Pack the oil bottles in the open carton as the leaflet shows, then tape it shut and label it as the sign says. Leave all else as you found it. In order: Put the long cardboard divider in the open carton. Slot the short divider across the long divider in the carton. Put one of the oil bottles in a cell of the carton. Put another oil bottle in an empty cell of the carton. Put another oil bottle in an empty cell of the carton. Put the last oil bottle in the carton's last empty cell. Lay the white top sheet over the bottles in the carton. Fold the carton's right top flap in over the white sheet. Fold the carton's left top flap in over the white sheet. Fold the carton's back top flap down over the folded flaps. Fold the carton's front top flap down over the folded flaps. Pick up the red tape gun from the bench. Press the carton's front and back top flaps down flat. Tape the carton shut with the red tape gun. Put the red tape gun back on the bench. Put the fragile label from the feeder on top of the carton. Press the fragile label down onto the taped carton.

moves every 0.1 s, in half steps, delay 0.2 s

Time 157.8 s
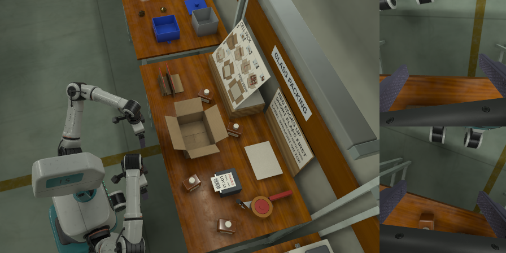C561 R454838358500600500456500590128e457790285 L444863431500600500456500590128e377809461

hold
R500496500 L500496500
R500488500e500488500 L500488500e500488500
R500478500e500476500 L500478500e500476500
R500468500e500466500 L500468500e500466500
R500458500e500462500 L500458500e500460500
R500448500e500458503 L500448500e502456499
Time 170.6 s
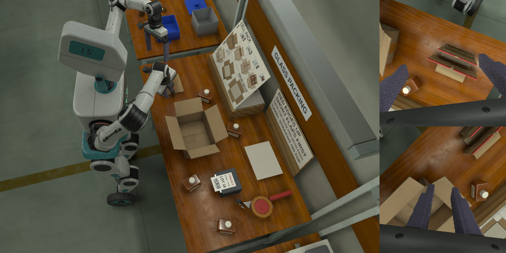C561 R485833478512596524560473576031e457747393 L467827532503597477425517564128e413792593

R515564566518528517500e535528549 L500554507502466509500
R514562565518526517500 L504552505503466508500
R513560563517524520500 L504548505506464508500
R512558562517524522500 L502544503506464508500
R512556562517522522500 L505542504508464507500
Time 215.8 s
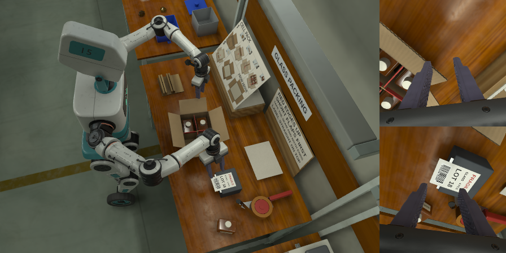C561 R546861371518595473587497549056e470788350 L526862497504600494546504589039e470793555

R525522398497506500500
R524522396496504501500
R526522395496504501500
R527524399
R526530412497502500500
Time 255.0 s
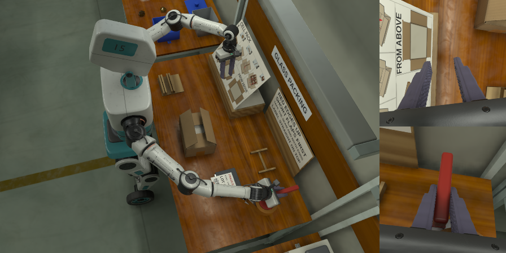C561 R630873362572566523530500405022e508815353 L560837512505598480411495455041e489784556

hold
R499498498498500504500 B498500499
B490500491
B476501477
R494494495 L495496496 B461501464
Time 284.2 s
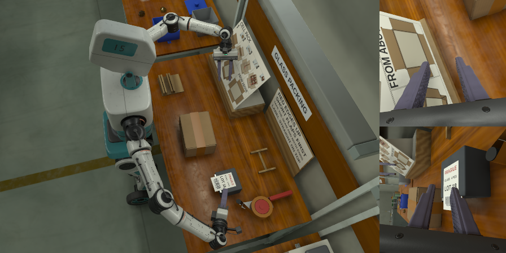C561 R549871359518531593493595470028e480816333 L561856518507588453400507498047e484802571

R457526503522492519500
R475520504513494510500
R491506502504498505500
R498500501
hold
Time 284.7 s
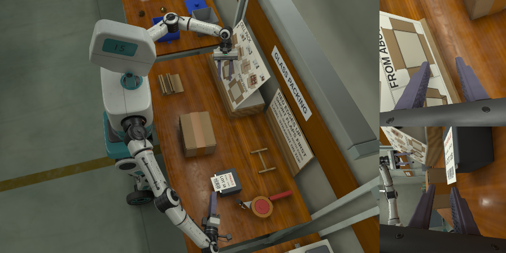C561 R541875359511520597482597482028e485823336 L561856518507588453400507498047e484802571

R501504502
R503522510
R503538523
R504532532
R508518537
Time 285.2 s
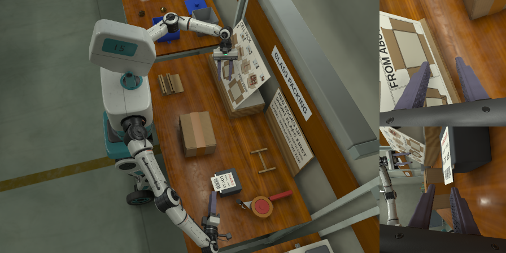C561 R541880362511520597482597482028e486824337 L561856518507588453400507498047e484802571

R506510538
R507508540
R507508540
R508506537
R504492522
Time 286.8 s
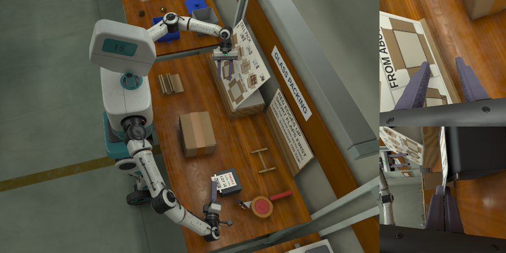C561 R543880376511520597482597482000e482820334 L561856518507588453400507498047e484802571

hold
R492488496 L483500480505510496460
R485472494 L464498459512522493460
R484452495 L456494448514526492460
R488438497 L455494447514528492500
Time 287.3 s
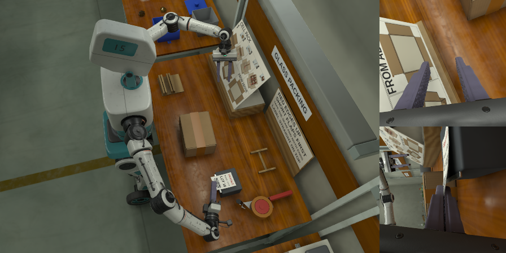C561 R542877375511520597482597482000e479818333 L557856514505590457401509507047e484801571

R488432497 L455496447514528492500
R488428497 L455496447514528492500
R486426501503500500500 L455492447514530492500
R484428512504502502500 L453492448515530494466
R482442546504502505500 L456492448514530492500
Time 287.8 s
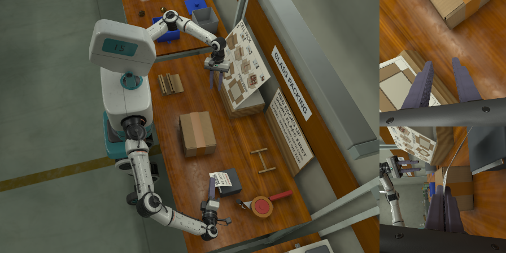C561 R538859374512520597482597482000e465813328 L544854499503595469407515535013e485796569

R479460579504502505500 L457494447514530492500e514472469
R478480597505504506500e458496497 L457494447514530492500
R479496601503504508500e469500499 L459492446514528495500
R479502604503504508500e478500501 L463494451512524496500
R476502604503506508500e483500500 L470496460511520494500
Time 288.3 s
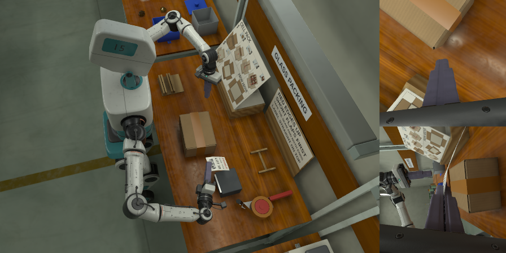C561 R533849395513518597477596485000e453811326 L532852484503598481422514561000e489790559

R473498603502506506500e487500500 L483498478505512496500
R470494603502506506500e493500500 L494498492
R470492603503506508500
R470492603503506508500 L500500500500500500500
R472494602502506506500
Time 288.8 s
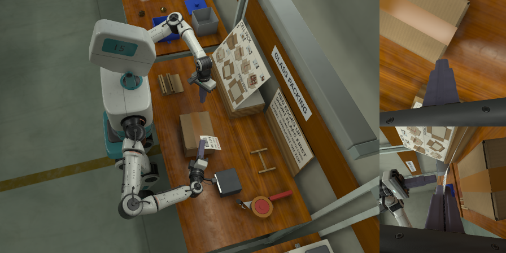C561 R525848424517517597470595489000e450811326 L528852479504599486429513569000e491787555

R471500597500506507500
R473516581500504507500
R481528557501504504500
R490522530500502503500
hold
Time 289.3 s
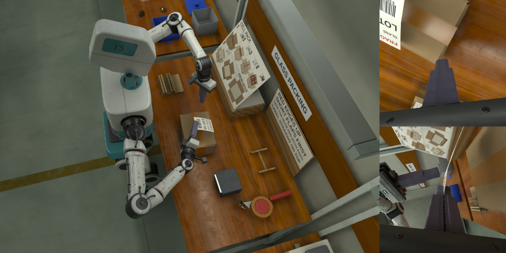C561 R518850447521516596464593492000e460812327 L528851479504599486429513569000e491787555

R500504500
hold
hold
R500500500
hold
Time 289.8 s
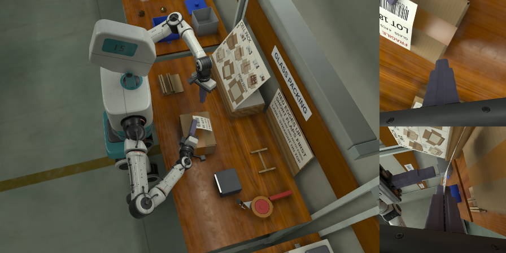C561 R517851448521517596464593492000e461812327 L528851479504599486429513569000e491787555

hold
L498500501
hold
hold
hold
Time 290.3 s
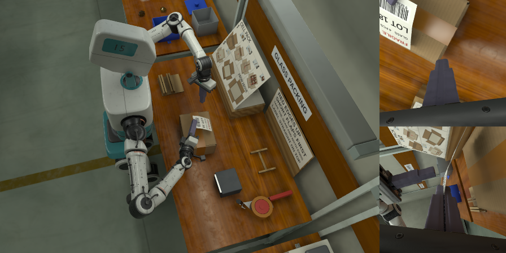C561 R517851448521517596464593491000e461812327 L528851479504599486429513569000e491787555

R494520499
R492538499
R489544498
R483544498
R480542497
R480540497
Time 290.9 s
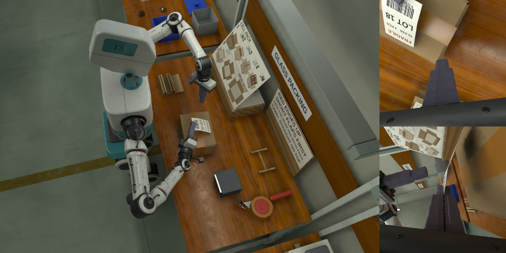C561 R515859448521517596464593492000e464813328 L528851479504599486429513569000e491787555

R486536498
R490530497
R494516499
hold
hold
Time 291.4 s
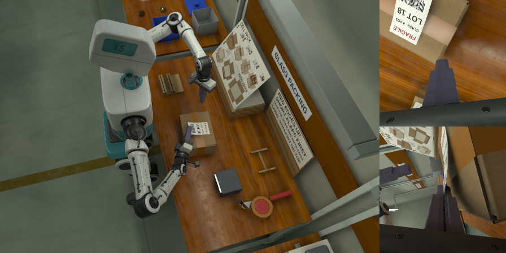C561 R511868447521517596464593492000e466814328 L528851479504599486429513569000e491787555

hold
L505514466501512502500
L508528431501524502500
L510532410502528499500
L509528406500528497500
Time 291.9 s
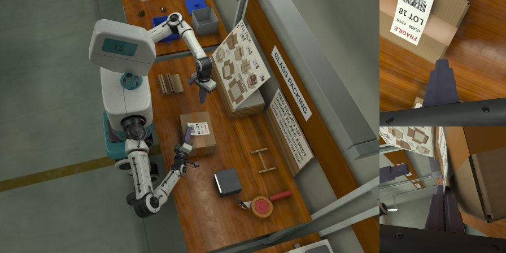C561 R511868447521517596464593492000e466814328 L529855471502599486435512575000e494789548

L514522412501526494500
L520520424500522493500
L515536451498516494500
L509554478498512494500
L504554495
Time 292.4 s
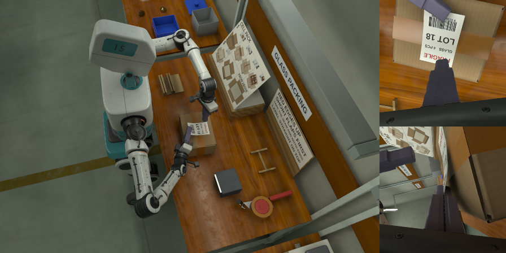C561 R511868447521517596464593492000e466814328 L532861451502599487453513587000e500794528

L502542499
L501530502499500498500
L498520501e501504502
L498510501e500496500
R500502500
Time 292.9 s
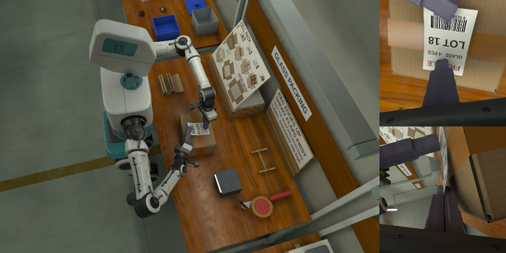C561 R511868447521517596464593492000e466814328 L533873449504599486457515589000e501799528

hold
hold
R501494502500500500514
R504488502
hold
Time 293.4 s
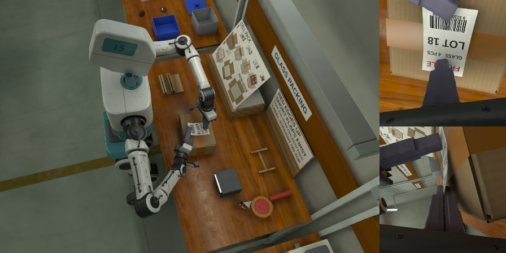C561 R511868447521517596464593492000e466814328 L533873449505599486457515589000e501798528

R502496499
R497494482
R492490463
R491490454
R492490456 L497506500
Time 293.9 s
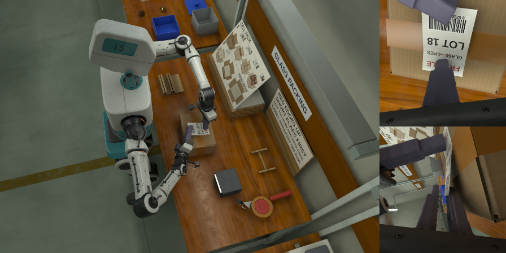C561 R511865443521517596464593492015e461813327 L533873449505599486457515589000e501798528

R493482458 L483506498
R492470456501500502540 L466504495
R489454448500500500540 L451506492
R487442440500500500540 L448506491
R488438434500498500540 L448506491
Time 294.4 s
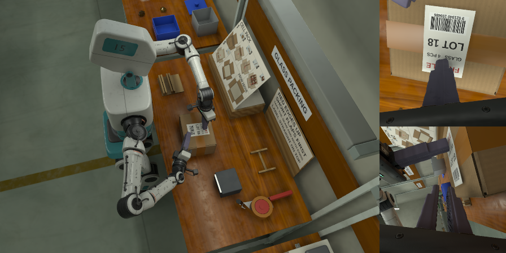C561 R509860432521517596463593492015e444806327 L530873449506599486457515589000e501797529

R491440432502498499540 L451506492
R493448438503500500540 L451506492
R493458448503500500540 L450506490
R495474471502500499540e476498508 L450506490
R500492490502500499540 L453502491
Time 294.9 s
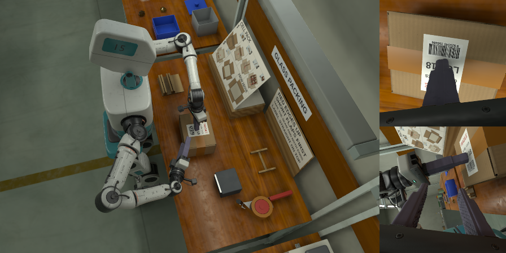C561 R506844413521518596463593491055e427797331 L518873447506599486457515589000e500795529

R500500500502500499529 L468476494
L484448502500500503540
R501500502500500500500 L486436521501500502540
L477440540501500502540
R500500500 L470444550500500500540
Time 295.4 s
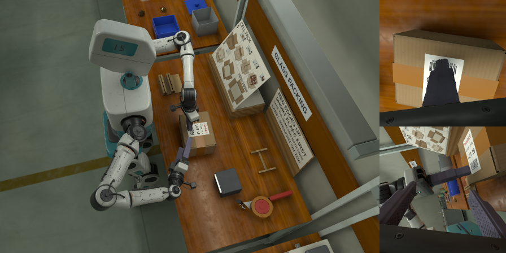C561 R505842412521517596464593492100e426798331 L510864447505599486457515589006e499790531

L468446554500500500540
L470454550501500502540
L475464539501500502533
L486480521
L495494506
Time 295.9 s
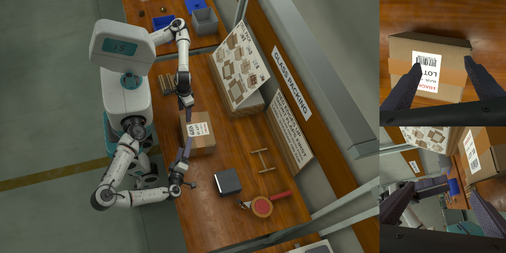C561 R505842412521517596464593492100e426798331 L503851459505599486457515589096e494783545

hold
hold
hold
hold
hold
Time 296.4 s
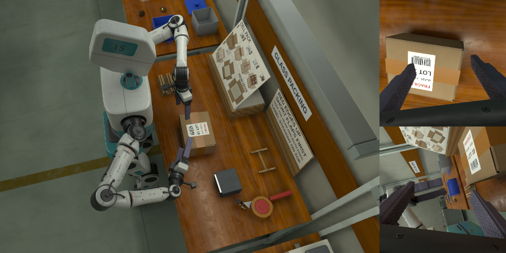C561 R506842412521517596464593492100e426798331 L502849461505599486457514589100e493783545

hold
hold
hold
hold
hold
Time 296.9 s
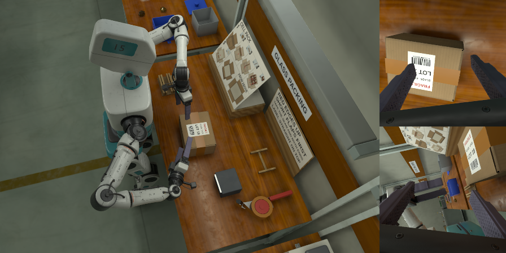C561 R506842412521517596464593492100e426798331 L502849461505599486457514589100e493783545

done
